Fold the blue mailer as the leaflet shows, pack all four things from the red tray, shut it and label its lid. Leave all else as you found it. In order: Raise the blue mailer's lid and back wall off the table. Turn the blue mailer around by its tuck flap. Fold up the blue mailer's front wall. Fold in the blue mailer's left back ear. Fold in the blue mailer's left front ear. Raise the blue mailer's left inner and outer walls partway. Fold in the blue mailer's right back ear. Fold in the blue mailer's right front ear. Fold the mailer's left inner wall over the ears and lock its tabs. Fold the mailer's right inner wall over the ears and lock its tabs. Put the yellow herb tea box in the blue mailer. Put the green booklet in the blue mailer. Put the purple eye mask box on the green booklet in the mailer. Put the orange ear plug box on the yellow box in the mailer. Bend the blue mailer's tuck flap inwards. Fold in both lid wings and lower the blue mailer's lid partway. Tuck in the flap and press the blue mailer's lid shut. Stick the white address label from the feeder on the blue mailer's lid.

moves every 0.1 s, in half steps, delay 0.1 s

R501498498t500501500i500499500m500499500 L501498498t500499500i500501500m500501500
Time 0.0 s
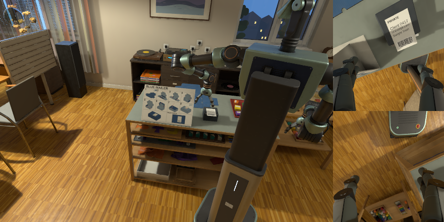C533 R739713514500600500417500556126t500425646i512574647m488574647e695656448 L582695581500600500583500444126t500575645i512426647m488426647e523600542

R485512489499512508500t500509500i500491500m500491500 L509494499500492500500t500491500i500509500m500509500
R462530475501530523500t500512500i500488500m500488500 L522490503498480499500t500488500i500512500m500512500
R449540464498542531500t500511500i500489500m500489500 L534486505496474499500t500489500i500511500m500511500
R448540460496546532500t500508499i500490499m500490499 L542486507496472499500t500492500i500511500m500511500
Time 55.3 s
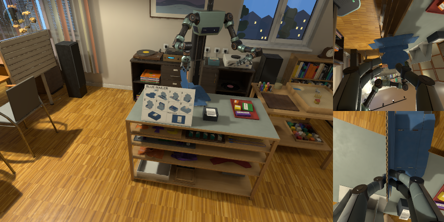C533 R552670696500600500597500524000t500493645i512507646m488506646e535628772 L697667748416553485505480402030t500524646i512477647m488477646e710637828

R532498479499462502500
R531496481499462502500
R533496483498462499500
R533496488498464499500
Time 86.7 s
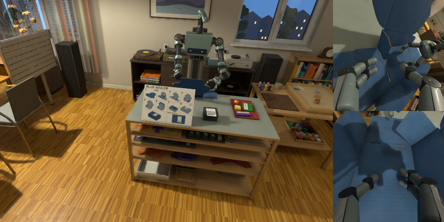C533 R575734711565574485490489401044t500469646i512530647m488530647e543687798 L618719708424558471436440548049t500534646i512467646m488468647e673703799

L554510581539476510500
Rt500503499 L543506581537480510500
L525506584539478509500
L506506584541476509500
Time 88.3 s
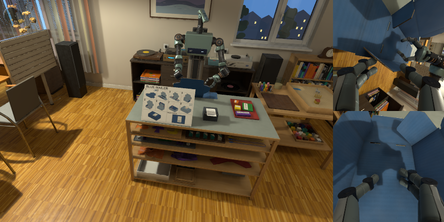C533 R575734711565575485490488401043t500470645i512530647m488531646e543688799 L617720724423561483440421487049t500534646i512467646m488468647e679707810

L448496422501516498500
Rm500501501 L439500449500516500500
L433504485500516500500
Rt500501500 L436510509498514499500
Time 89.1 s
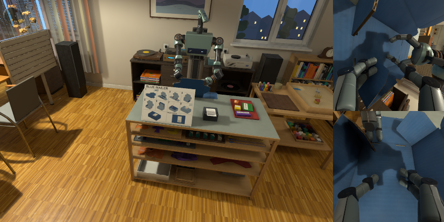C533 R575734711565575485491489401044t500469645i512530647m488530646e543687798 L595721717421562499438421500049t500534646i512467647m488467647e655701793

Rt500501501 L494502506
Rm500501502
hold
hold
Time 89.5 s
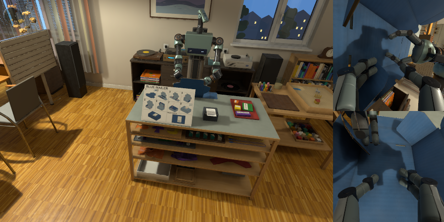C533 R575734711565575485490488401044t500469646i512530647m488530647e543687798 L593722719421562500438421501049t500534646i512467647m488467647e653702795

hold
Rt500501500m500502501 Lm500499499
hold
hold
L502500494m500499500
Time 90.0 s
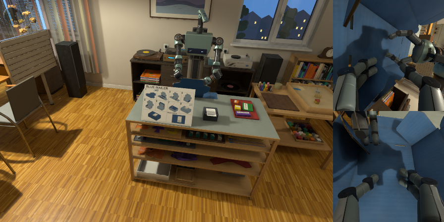C533 R575734711565575485490488401044t500469646i512530647m488530647e543687799 L594722719421562500438421501049t500534646i512467647m488467646e653702795

L520494477502496501500
L540486460502492501500m500499501
Rm500502501 L555484459500486500500
L567486467500484500500
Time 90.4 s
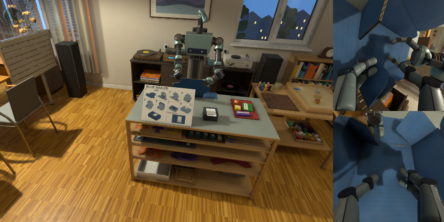C533 R575734711565574485490488401044t500469645i512530647m488530647e543687799 L599720714421562497439421498050t500534646i512467647m488466646e656701792

R498530506 L570490493500484500500m500501500
L567490513500486500500
Rm500503501 L542494514500492500500
hold
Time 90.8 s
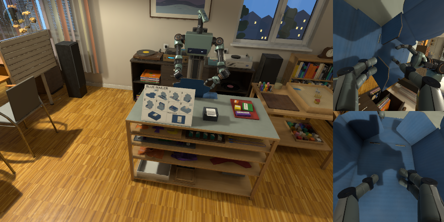C533 R575734711565575485490488401044t500469645i512530647m488530647e543687799 L615717713422562488439421491050t500534646i512467647m488467647e671702796

hold
Rt500500501
L502504501504498501500t500496500i500504500m500504500
L516514507518488508500t500495500i500505500m500505500
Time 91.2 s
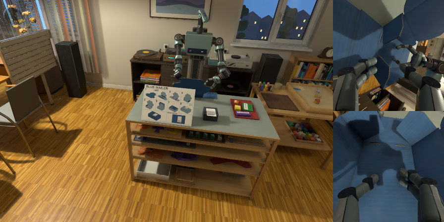C533 R575734711565575485490489401044t500469645i512530647m488530646e543687799 L614717713422561488439421490049t500534646i512467647m488467647e671702796

L533526515534478517500t500495500i500505500m500505500
L543534522543474522500t500495500i500505500m500505500
L546536526544474525500t500495500i500505500m500505500
L548536528544472525500t500496499i500502499m500503499
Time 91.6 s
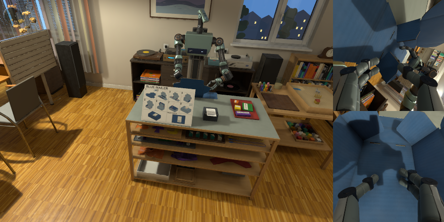C533 R575734711565575485491489401044t500469645i512530647m488530646e543687798 L622723718416554490454420461038t500528646i512473647m488472647e679702800

L548536528543472522500t500489497i500508498m500508498
L548536528543474522500t500496499i500502499m500502499
L548536528543474522500t500492498i500506499m500506499
L544534527543474522500t500505501i500498501m500498501
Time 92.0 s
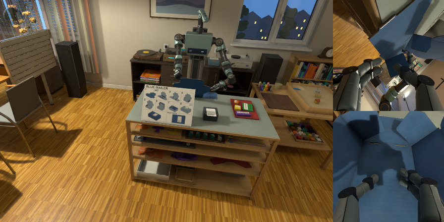C533 R575734711565575485491489401044t500469645i512530647m488530646e543687798 L634731725409540487482435427024t500520644i512478645m488478645e692702811

L542534526545472523500
Rt500499500 L537532521545472523500t500506502
L533530515543474522500
L527528509543474522500
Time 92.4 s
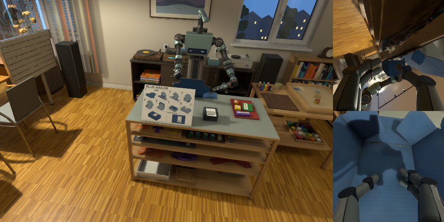C533 R575734711565575485491489401044t500469645i512530647m488530646e543687798 L642737729407531480505458409030t500524645i512476646m488477646e697701817

Rt500499501 L520526504545472523500
L511522497545472523500
L505516491541474522500
L501508492525486514500
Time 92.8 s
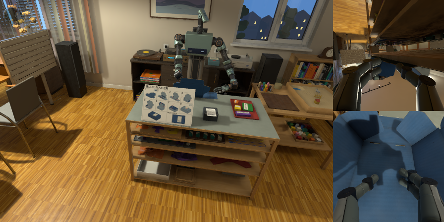C533 R575734711565575485490488401044t500469645i512530647m488530646e543687798 L646741729407523470529492405031t500525646i512476646m488476646e698702821

Rm500502502
hold
hold
L490500486
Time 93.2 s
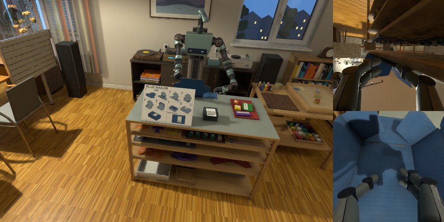C533 R575734711565575485490488401044t500469645i512530647m488529647e543687798 L646742729408521468533500406031t500525646i512476646m488476646e697702822

Rt500500501 L480502472
Rm500503501 L475502467
L476496469499500497500
L486478479492504493500
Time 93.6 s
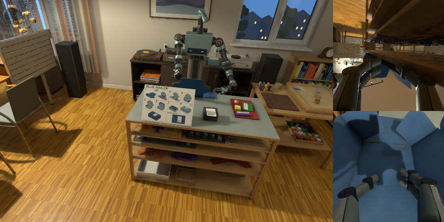C533 R575734711565575485490488401044t500469646i512530647m488530647e543687799 L642742723408521468533499405031t500525646i512476646m488476646e692703816

L495462490485508489500
L497458495479510487500
L495464496477512488500
L491466495475514488500
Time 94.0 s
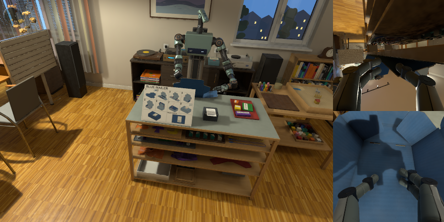C533 R575734711565575485490489401044t500469646i512530647m488530647e543687798 L641735722408524471527486405031t500525646i512476646m488476646e695702816

Rt500499501 L491468495477514488500
L489474494478514489500
L487478494478514489500t500501500
L487480494480514489500
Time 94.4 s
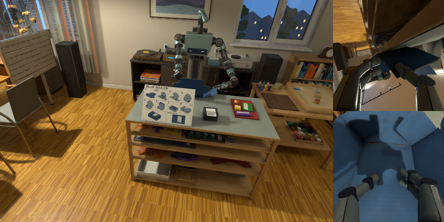C533 R575734711565575485490489401044t500469646i512530647m488530647e543687798 L639728721407528476513465407030t500524645i512476646m488476646e696701813

L487482494480514489500
L487482494480514491500
Rm500503501 L487482494480514491500t500502500
L485482493480516491500
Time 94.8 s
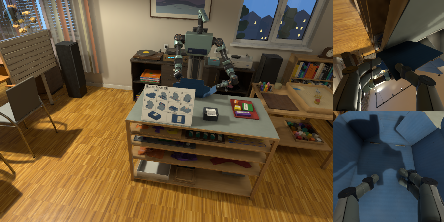C533 R575734711565575485491489401044t500469646i512530647m488530647e543687798 L637724720407531481502453412031t500524645i512476646m488476646e695700811

L483484494480516489500
L481486494480516489500
L481486494480516489500
L482486492480516489500
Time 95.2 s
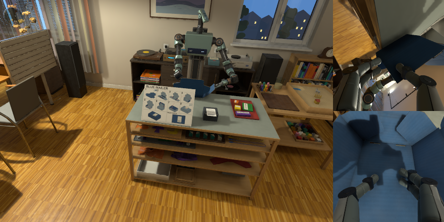C533 R575734711565575485491489401044t500469646i512530647m488530646e543687798 L633721719408536488486439422032t500525645i512476646m488476646e692700805

L482486492478516491500t500501501
Rt500498501 L479488493480516491500
L479490493480518491500
L479492493480518491500
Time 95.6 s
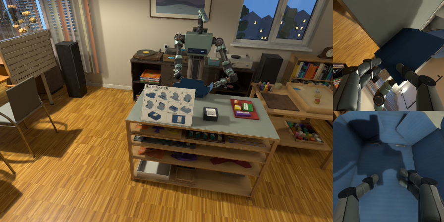C533 R575734711565575485491489401044t500469646i512530647m488530646e543687798 L630718718409541493473429435032t500525646i512476646m488476646e688699801

L479492493482516492500
L479492493482516492500
L477492493480516491500
L475494494477518493500
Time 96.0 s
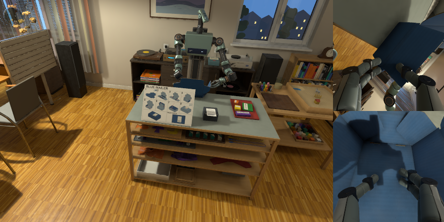C533 R575734711565575485491489401044t500469646i512530647m488530646e543687798 L626717717411545497463423448032t500525646i512476646m488476646e684699798

L469494492473522491500
L467496491471526491500
L467496491471526491500
L469498492473522493500
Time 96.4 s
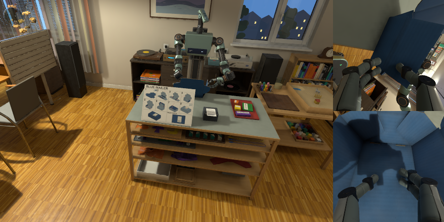C533 R575734711565575485491489401044t500469646i512530647m488530646e543687798 L619715716414551503449417476032t500525646i512476646m488476646e676698792

L471500493475520494500
L472502495477520494500
L474502496478518495500t500500499
Rm500504502 L482502496487510496500
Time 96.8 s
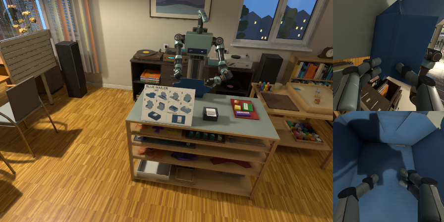C533 R575734711565575485491489401044t500469646i512530647m488530646e543687798 L614715715417555506445417498032t500526646i512476646m488476646e670697789

hold
hold
L501500498500500500500t500500501
hold
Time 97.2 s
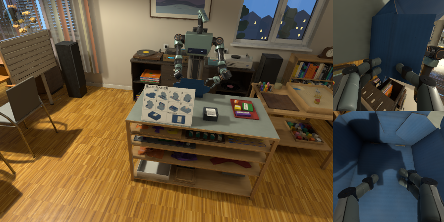C533 R575734711565575485490489401044t500469646i512530647m488530647e543687798 L613715715417556506444417501031t500525645i512476646m488476646e669697789

hold
L490506499488502498500
L481512500477502494500
L476514503482502490500t500501500
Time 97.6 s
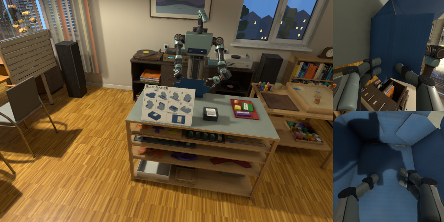C533 R575734711565575485490489401044t500469646i512530647m488530647e543687798 L612716715418558502443419509031t500525645i512476646m488476646e668699791

L473510504492500487500
L475506505497500484500
L477506505498500480500
Rt500499500m500505501 L482508503496500473500
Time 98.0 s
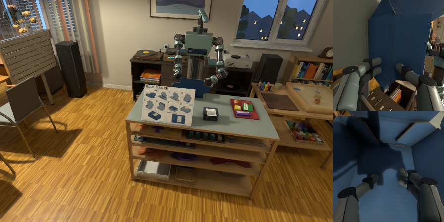C533 R575734711565575485490489401044t500469646i512530647m488530647e543687798 L608718716424565499435425512031t500525645i512476646m488476646e664700792

L487510502495500471500
L494506500501500492500
L503502499505500518500
L512502495507500525500
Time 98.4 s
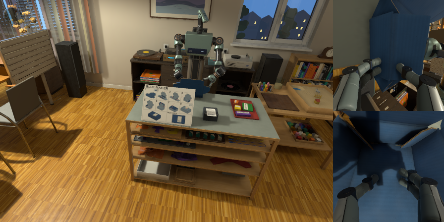C533 R575734711565574485490488401044t500469645i512530647m488530646e543687799 L607718716428570499431429513032t500525645i512476646m488476646e661700792

L517500493506500521500t500500501
Rt500499501 L519496494503500516500
L521494494504500514500
L521492494513498511500
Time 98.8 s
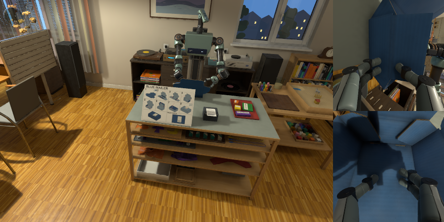C533 R575734711565575485490488401044t500469645i512530647m488530646e543687799 L611717715420560501441420511030t500524646i512476646m488476646e667699791

L520490496525496508500
L520492498527490507500
Rt500499502m500505502 L523496501526484504500
L524500504524480504500t500501500
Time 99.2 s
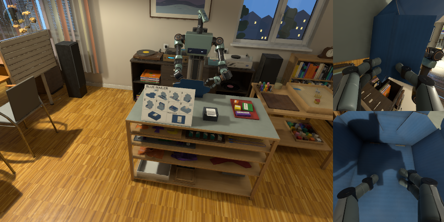C533 R575734711565575485490489401044t500469645i512530647m488530646e543687799 L615715715417555505445417495031t500525646i512476646m488476646e670697789

L524500504523480506500
L526504504527478507500
Rt500498501 L528506505529476507500
L530506505529476509500
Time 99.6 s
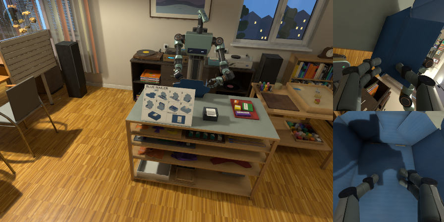C533 R575734711565575485491489401044t500469646i512530647m488530647e543687798 L621716716413550501453418467031t500525646i512476646m488476646e678698793

L530508505529476509500
L528510505529476509500
L524510504527478509500
L522510505527480509500
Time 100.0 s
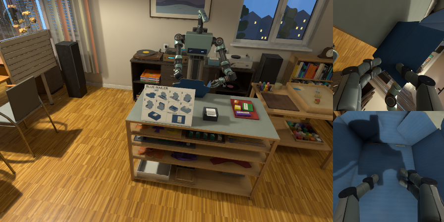C533 R575734711565575485491489401044t500469646i512530647m488530647e543687798 L627717718411544496465424446031t500525646i512476646m488476646e684699798

L521512507527480509500
Rt500497500 L522514509522482509500
L522518511518486508500
L521518513516488507500
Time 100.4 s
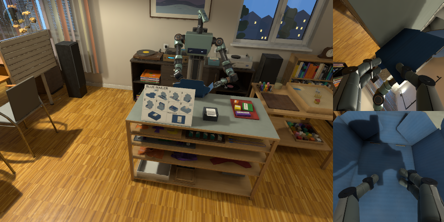C533 R575734711565575485491489401044t500469646i512530647m488530647e543687798 L632719720409539491478433429031t500525646i512476646m488476646e690699803

L520516521515488507500
Rt500498501 L521512547506494502500
L518506569496502499500
L510502552
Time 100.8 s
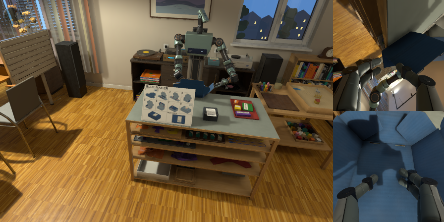C533 R575734711565575485490488401044t500468645i512530647m488529646e543687799 L637722727408537488485438423032t500525646i512476646m488476646e697700811

hold
Rt500498501
hold
R498526506t500495501i500503499m500509501 L495494496498502499500t500504499i500496500m500496500
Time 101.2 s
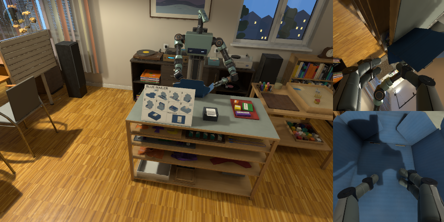C533 R575734711565575485490488401044t500469645i512530647m488530647e543687799 L638722732408537488484437424032t500525646i512476646m488476646e702698817

R498510506t500494501 L478462491489504496500t500506499i500494500m500494500
R498490506m500510501 L455432483475508492500
R497472503t500493501i500501500 L431426480460516487500t500503500
R495456503500502500500t500497500m500502500 L414434478448522485500
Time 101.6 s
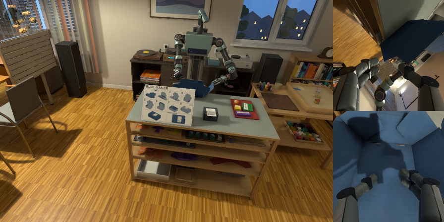C533 R574732711564576486490490401055t500464646i512533646m488538648e543688799 L629712728409540488475426437043t500531645i512471646m488471646e698700813

R467448506502510494500t500501499m500496499 L409450475442526483500
R434448508503520490500t500503499m500494499 L410466473440528483500
R414456506504524489500 L414480474439532482500
R407464501504526487500 L416492475439534482500
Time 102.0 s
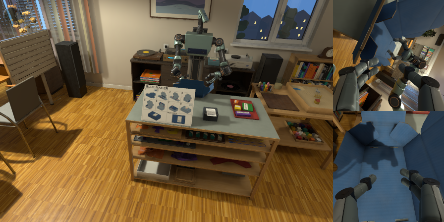C533 R563721712566572479478492403051t500465645i512533646m488534647e536691802 L610704722412546488456412482043t500531645i512470646m488470646e677704803

R406472497504526487500 L421502477441536481500
R408480493506526487500 L429506479443538481500
R409488487506528487500 L439512482442540483500
R411496484505530485500 L442518483444542484500
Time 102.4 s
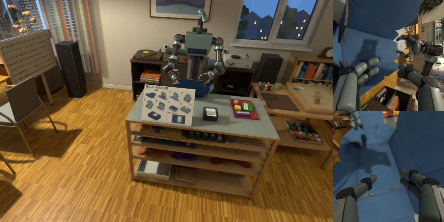C533 R545717710567568470461499408050t500465645i512533646m488533647e526690804 L596705717415552490447419527043t500531645i512470646m488470646e661703797

R416504481505530485500 L448522485447546483500
R423510479506530487500 L452526485447548483500
R438514478506530487500 L458530486448548485500
R451518478504530487500 L464532488447550487500
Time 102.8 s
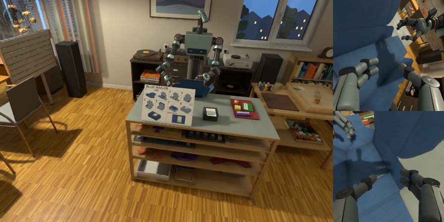C533 R526719704566562457439509421050t500465645i512533646m488533647e513686805 L584712713421561498459449576043t500531645i512470646m488470646e646698790

R473522479504530487500 L470534490449552488500
R491522476506530487500 L473538491452552486500
R507524477506530487500 L477538493454552487500
R520522477504530487500 L481542494453556489500
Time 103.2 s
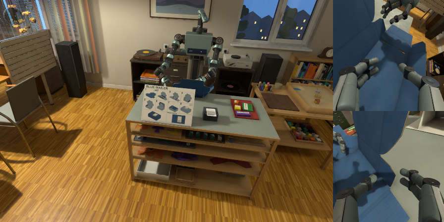C533 R522723699562558447427518435050t500465645i512533646m488533647e513686805 L578719712426568503486479597043t500531645i512470646m488470646e641694787

R545520479504530487500 L487542496457556490500
R563516481506528487500 L490540497459554491500
R545508490502518492500 L496524499475534494500
R517500499 L499508502490512497500
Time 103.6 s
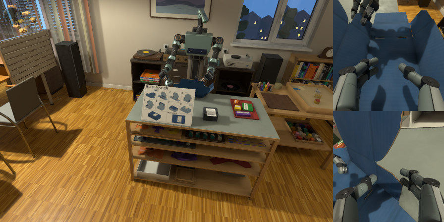C533 R531728694555555437417528452050t500465645i512533646m488533647e520692807 L575728710434575510525509597043t500531645i512470646m488470646e636688782

R503498503500502500500
hold
hold
hold
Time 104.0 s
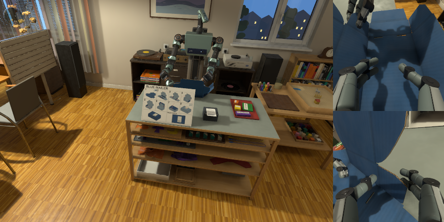C533 R532728694554554436416529453050t500465645i512533646m488533647e521693808 L575729710435575510526510596043t500531645i512470646m488470646e636687781

hold
L503496505
R502498501 L504494506
hold
hold
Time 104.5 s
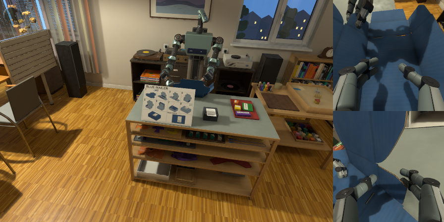C533 R532728693554554436416528453050t500465645i512533646m488533647e522693808 L576728711435575510526510596043t500531645i512470646m488470646e636688782

L501498503
hold
L501502503
R499498502 L499518504
R498496506500498500500 L497534503
R500482525503498497500 L497540503
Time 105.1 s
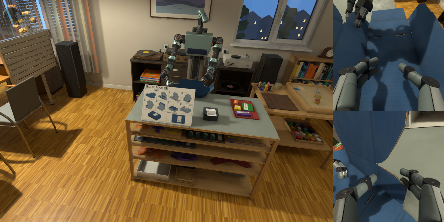C533 R532728693554554436416528453050t500465645i512533646m488533647e521693808 L575730711435575510526510596043t500531645i512470646m488470646e636688782

R506470546509500492500 L499534502
R516462554514500488500 L503526505m500498501
R528466545520500483500 L503528505501498498500
R540472532523500482500 Lm500499502
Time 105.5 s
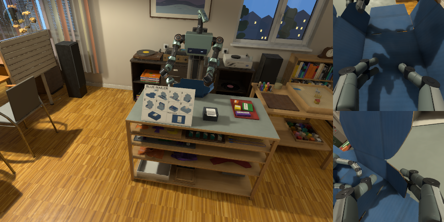C533 R533722702557555439418535455051t500465645i512533646m488534647e520696813 L575734711434575509526511596042t500531645i512470646m488471645e636687781

R553480526525500481500 Lm500498502
R563498527525500483500 Lt500499500i500501500m500500501
R565516527524500485500m500497499 Lt500495500i500504500m500502501
R558518508524500485500m500497500 Lt500492499i500506499m500504500
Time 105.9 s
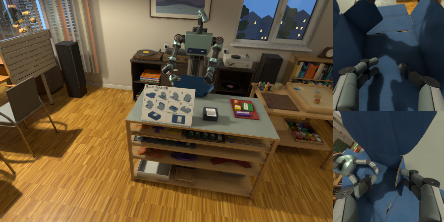C533 R544719709564557449423553463051t500465645i512533646m488534647e524699815 L575734711434575509526511596043t500531645i512470646m488472645e636687781

R551514485523500487500m500499500
R542512469518500491500 Lt500493499
R532512466512500495500m500501500 Lt500498500i500499500m500502501
R517506480 Lt500500501i500498501m500500502
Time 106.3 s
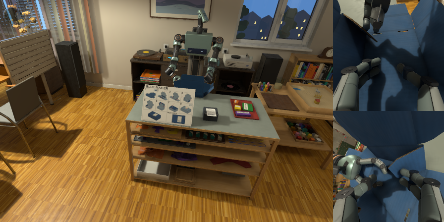C533 R555722708569558458429565473050t500466645i512533646m488532646e530697810 L575734710434575508526512596035t500527644i512476645m488473645e636687781

Lt500501501i500497501
Lt500502501i500497501m500499502
hold
Lt500503501i500498500
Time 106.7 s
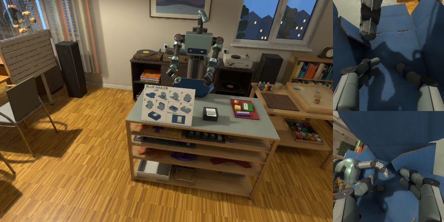C533 R557723706570559459429566474050t500466645i512533646m488533646e532695807 L575734710434575508525512596036t500527644i512473646m488473645e636687781

R501502498 Lm500498501
hold
R501500498 Li500499500
Ri500500501
